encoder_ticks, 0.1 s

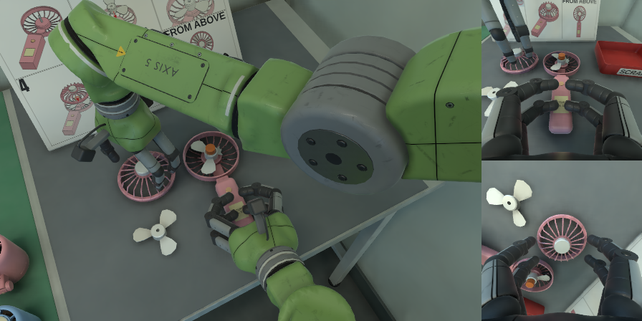R joints -19 26 14 46 148 103 150, 563 -24 53, 1 1 -100, 96 29 1, 79, tips 18 -48 146, 18 47 147, -18 46 147, -18 -47 147. L joints -65 -21 25 65 93 51 -10, 408 -102 44, 86 -26 -44, -29 -96 0, 8, tips 18 12 130, 18 -12 131, -18 -12 131, -18 12 130. Torso joints 835. Base. Camera 187 67 604, 41 -34 -85, -64 -77 -1
1827,2344,2206,2570,3733,3220,3756,79,18,-48,146,18,47,147,-18,46,147,-18,-47,147,1313,1812,2333,2784,3104,2632,1934,8,18,12,130,18,-12,131,-18,-12,131,-18,12,130,835,0,0,2048

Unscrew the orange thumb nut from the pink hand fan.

1863,2272,2260,2639,3699,3297,3750,64,18,-43,145,18,35,135,-18,34,134,-18,-34,134,1313,1826,2317,2769,3089,2628,1959,7,18,11,131,18,-11,131,-18,-10,132,-18,16,133,834,0,0,2048
